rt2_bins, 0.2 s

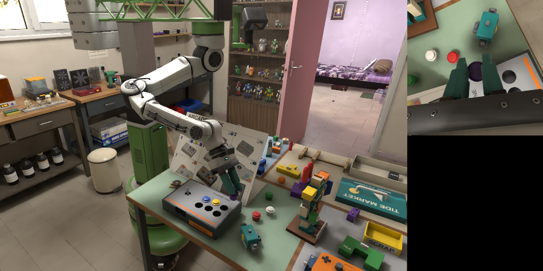R 637 -358 141, 58 -23 -78, -36 -93 0, 23. Base. Camera 903 -1016 686, -46 78 -43, 86 50 -1

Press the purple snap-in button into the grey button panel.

0 111 120 116 128 128 95 254 128 128 128
